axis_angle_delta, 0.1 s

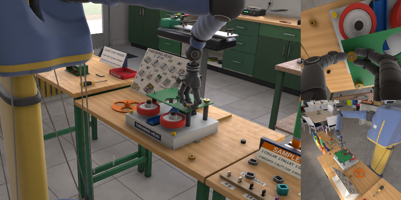R 544 -392 921, 0 0 -100, 20 98 0, 16, tips 0 -20 158, 15 19 160, -15 17 159. Base. Camera -515 -1518 1548, 55 75 -36, 81 -58 3

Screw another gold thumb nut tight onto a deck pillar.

position: 0.0 0.0 0.0; rotation: 0.00 0.00 -1.00 25.0; gripper: 0.1; thumb: 0.0 1.0 -0.5; index: 0.0 -1.1 -0.5; middle: 0.0 -0.8 -0.3
base: 0.0 0.0 0.0
